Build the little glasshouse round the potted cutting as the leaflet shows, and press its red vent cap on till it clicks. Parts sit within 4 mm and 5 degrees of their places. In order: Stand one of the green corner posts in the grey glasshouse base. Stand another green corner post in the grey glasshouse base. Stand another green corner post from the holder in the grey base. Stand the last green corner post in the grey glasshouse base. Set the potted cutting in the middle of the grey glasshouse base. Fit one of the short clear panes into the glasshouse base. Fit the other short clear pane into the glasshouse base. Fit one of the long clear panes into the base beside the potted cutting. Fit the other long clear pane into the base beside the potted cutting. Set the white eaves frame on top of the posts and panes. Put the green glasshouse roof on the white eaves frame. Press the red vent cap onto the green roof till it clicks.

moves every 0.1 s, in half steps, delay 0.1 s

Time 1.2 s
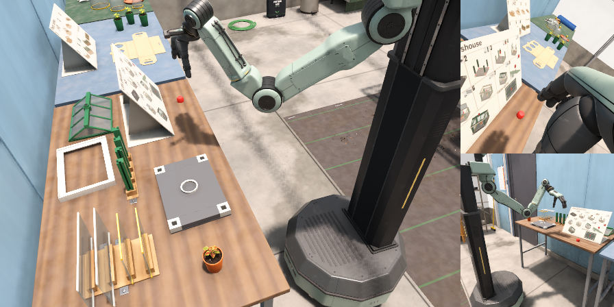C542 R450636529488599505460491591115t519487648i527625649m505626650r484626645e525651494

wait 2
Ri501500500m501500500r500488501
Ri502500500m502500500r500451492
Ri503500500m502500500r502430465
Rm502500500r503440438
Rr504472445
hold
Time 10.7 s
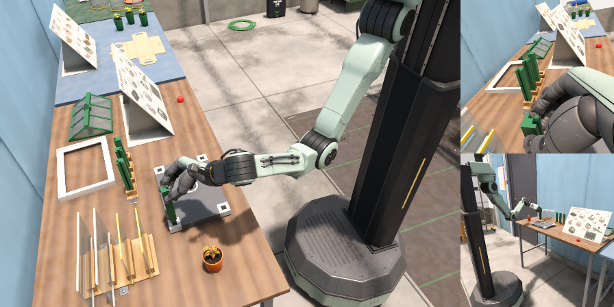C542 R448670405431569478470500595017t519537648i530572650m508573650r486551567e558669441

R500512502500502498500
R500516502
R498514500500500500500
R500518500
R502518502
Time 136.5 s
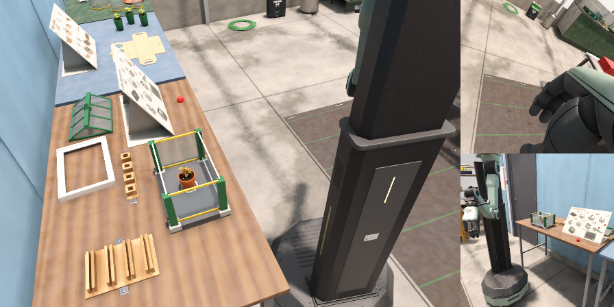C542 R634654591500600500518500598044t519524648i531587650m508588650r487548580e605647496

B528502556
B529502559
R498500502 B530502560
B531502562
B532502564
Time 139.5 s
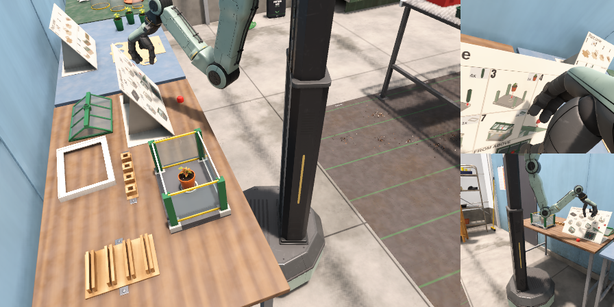C542 R401654578500600500408500539044t519524648i531587650m508588650r487548580e486647529

R502498500 B508501517
R504498501 B506501513
B504501509
B502501505
hold
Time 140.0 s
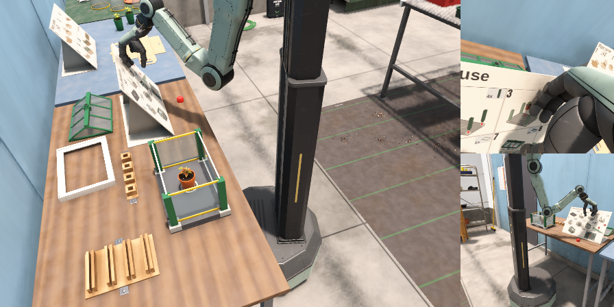C542 R394654572500600500406500535044t519524648i531587650m508588650r487548580e481647527

hold
R503480493500498500500 B500500500
R504456485502494502500
R498436472503492504500
R491428457503492504500
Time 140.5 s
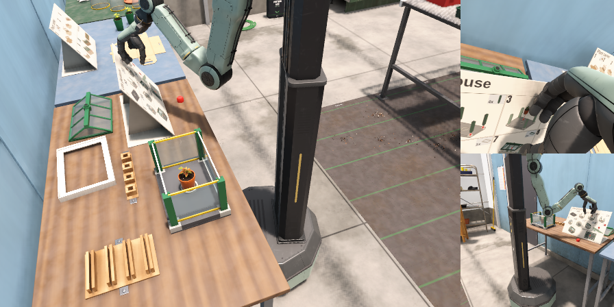C542 R395648570499600501405499532044t519524648i531587650m508588650r487548580e480647527

R481428438503490504500
R466438424503488504500
R453456414503488504500
R446476411502486502500
R442496412502486502500
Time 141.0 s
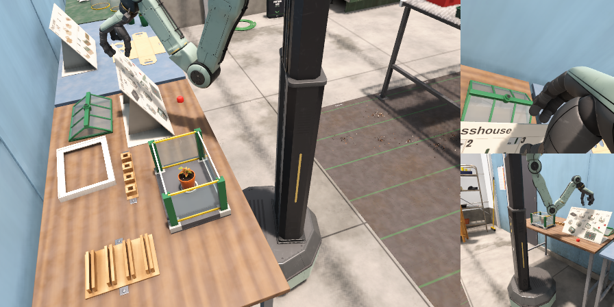C542 R386632551495600504403494522044t519524648i531587650m508588650r487548580e469643526

R440510412502486502500
R440522412500486502500
R439530416500484500500
R441540420500484500500
R441546420498486500500
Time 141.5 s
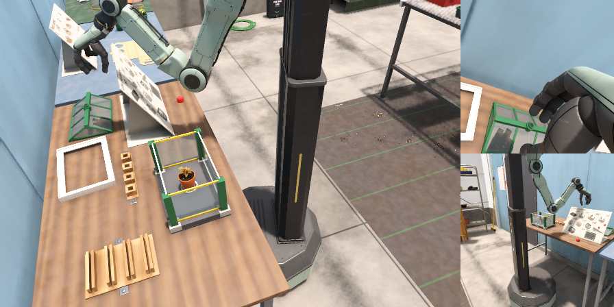C542 R367638524495600506400495506044t519524648i531587650m508588650r487548580e462642516

R444550422498486500500
R444552424498484500500
R447558427498484500500
R449560429498484500500
R451564429498484500500
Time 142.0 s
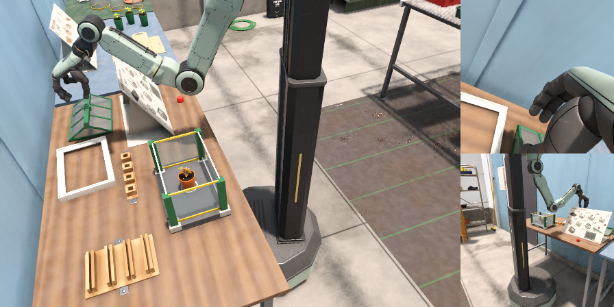C542 R354651505496600504400497493044t519524648i531587650m508588650r487548580e459640511

R451566429498484500500
R453570430498484498500
R455572432496484499500
R458574436496486499500
R460576437496486501500
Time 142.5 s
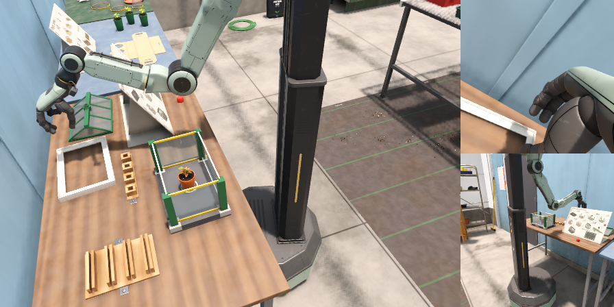C542 R341670485499600502402499478044t519524648i531587650m508588650r487548580e453637505

R465576443498484500500
R472574448498484500500
R478564461496488501500
R485556470496490501500
R491546483498492502500
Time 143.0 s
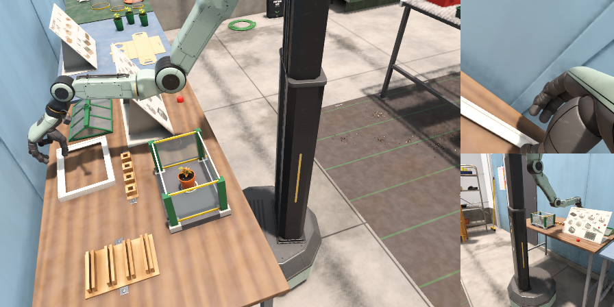C542 R333689470501600501406501465044t519524648i531587650m508588650r487548580e444631500

R495534493498494502500
R498520500
hold
R500500502
hold
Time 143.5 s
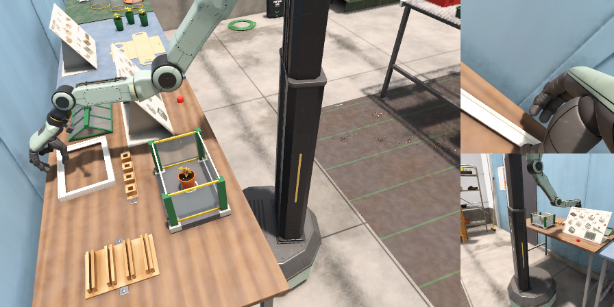C542 R332695468500600500408500461044t519524648i531587650m508588650r487548580e442629499

R500502502
R501516504
R499532504
R498540502
R500538502
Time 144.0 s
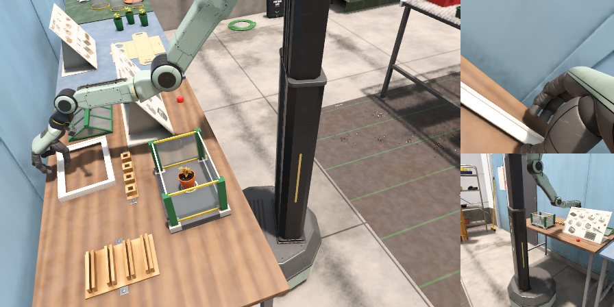C542 R332700469500600500408500461044t519524648i531587650m508588650r487548580e441629500

R500532500
R500524500
R502512500
hold
hold
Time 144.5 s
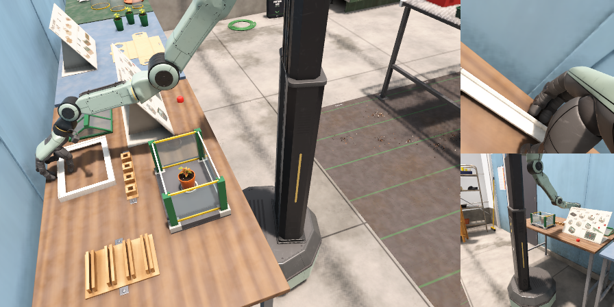C542 R332707469500600500408500462044t519524648i531587650m508588650r487548580e440627499

Rt500504500i500497500m500496500
Rt500505500i500495500m500495500
Rm500495500
Rt500504500i500495500m500495500
Ri500495500m500495500
Rt500503500i500495500m500495500
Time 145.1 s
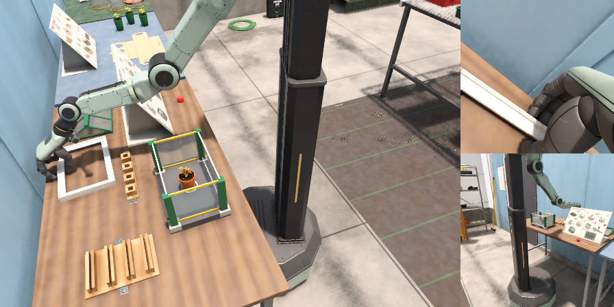C542 R332707469500600500408500462034t519529648i531582650m508582650r487548580e440627499

Rt500503500i500495500m500495500
Rt500503500i500495500m500495500
Rt500503500i500495500m500495500
Rt500504500i500495500m500495500
Rt500504500i500495500m500494500
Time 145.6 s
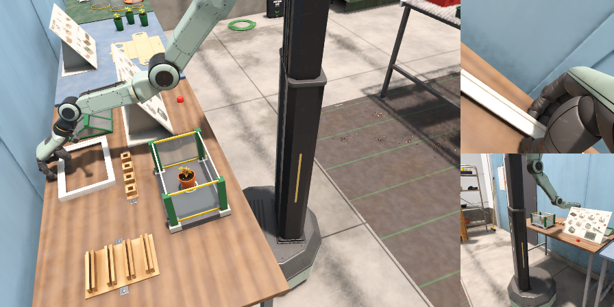C542 R332707469500600500408500462022t520533648i531574650m508574650r487548580e440627499

Ri499498499m500498499
Rt501513497i498495498m499495497r500500497
Rt502523493i498491497m499491495r500500496
R500490500t503525491i498489496m499489494
R498474500t503525492i498487496m499487495r500500496
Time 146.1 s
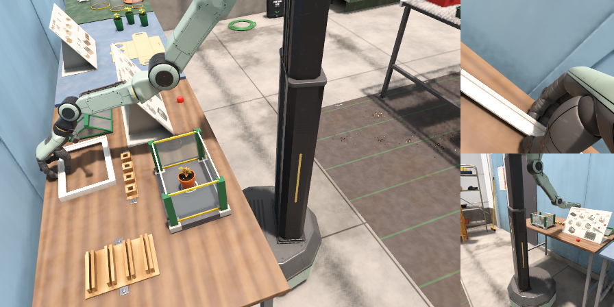C542 R332706469500600500408500462017t520536648i530572650m508572650r487548576e440628499

R500462500
R500460500t502525492r500500497
R500468500r500501497
hold
R500498500m500489495r500501497
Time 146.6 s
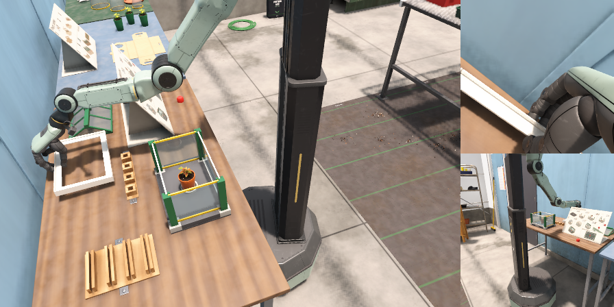C542 R332698469499600500408499462016t520535649i530571650m508571650r487549572e442629500

hold
Rr500501497
R502488498
R503468491
R509448480t501526491r500502499
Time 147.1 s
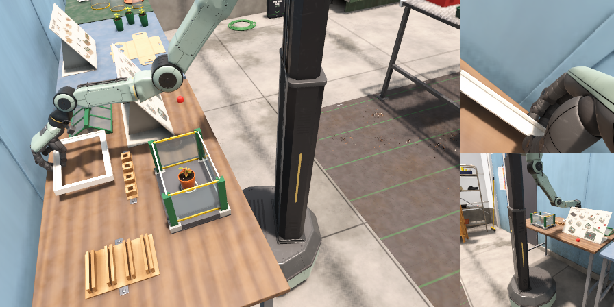C542 R332696468499600500408499462017t520535649i530571650m508571650r487550568e442629500

R520432469
R532424457502502498500
R543422447
R556428445
R567434447500500498500
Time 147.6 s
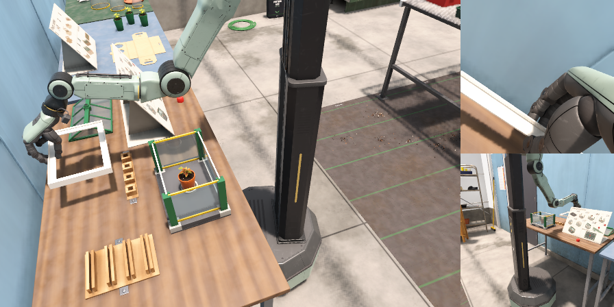C542 R340677458499600500407499462016t519535649i530571650m508571650r487552567e448633496

R575440450
R582446455
R589454458500500498500
R593462462
R598468465
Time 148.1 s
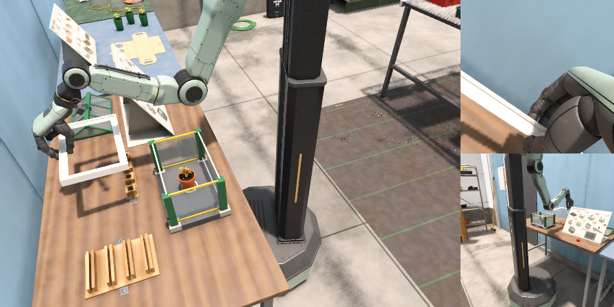C542 R362662445499600500407498463016t519535649i530571650m508571650r487552567e460639492

R601472471
R603476474500502498500
R606482476
R606488480
R606492482
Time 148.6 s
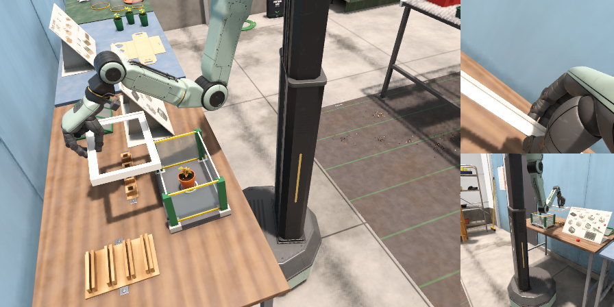C542 R390655438498600499407498464016t519535649i530571650m508571650r487552567e476645493

R607496484
R609500488499500496500
R606504490
R600510491500500498500
R586516493
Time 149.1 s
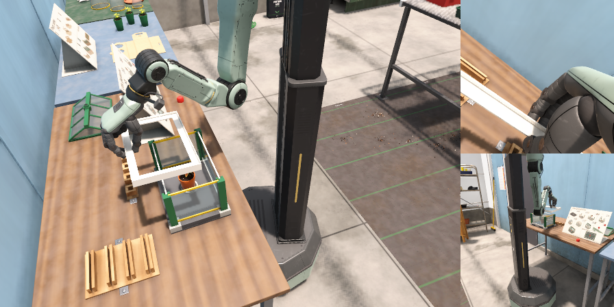C542 R420654434498600498407498464016t519535649i530571650m508571650r487552567e493650499

R570520495
R552522498
R534524499500500498500
R518518499
R506508501
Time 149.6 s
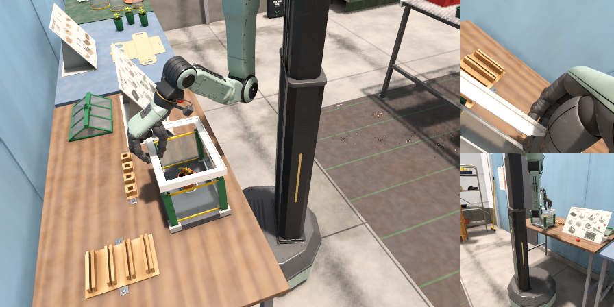C542 R435660433498600498407498465016t519535649i530571650m508571650r487552567e503651508

R500502500
hold
hold
R500500502498502502500
R500502502497504505500
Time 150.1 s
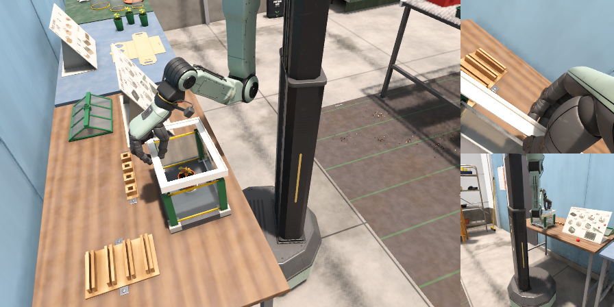C542 R435661433498600498406498465016t519535649i530571650m508571650r487552567e503651509

R500508502499502504500
R500516500
R500518500
R500516500
R500514500
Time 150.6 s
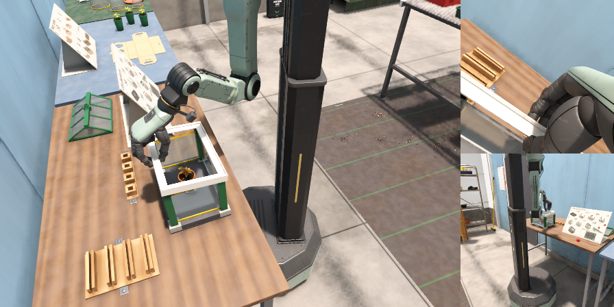C542 R435664434496600497406495466016t519535649i530571650m508571650r487552567e505651512

R500512500
R496510499
R491506497
R494506499501500496500
R496510499501500494500
